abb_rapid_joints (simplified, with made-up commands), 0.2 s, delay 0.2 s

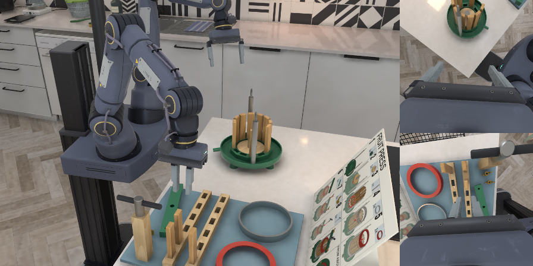R joints -16 23 -62 83 -1 67 56, 405 -504 183, -1 -13 -99, -99 10 0, 22. L joints -12 -3 -5 102 0 69 -56, 392 184 275, 19 -36 -91, -88 -48 0, 110. Torso joints 577. Base. Camera 643 -1271 789, -21 85 -49, 97 24 -1
T_ROB_R: MoveAbsJ [-16.4,23.3,-62.5,83.1,-0.7,67.2,55.6], v10, fine, tool0;
T_ROB_R: g_MoveTo 22.4;
T_ROB_L: MoveAbsJ [-12.4,-3.0,-4.8,102.5,-0.5,69.4,-55.5], v10, fine, tool0;
T_ROB_L: g_MoveTo 110.0;
Set_torso [577.0];
Set_base [0.0,0.0,0.0];

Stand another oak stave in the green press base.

T_ROB_R: MoveAbsJ [-8.9,25.7,-60.4,81.3,2.2,65.1,50.9], v150, fine, tool0;
Set_base [-0.1,-0.1,0.0];
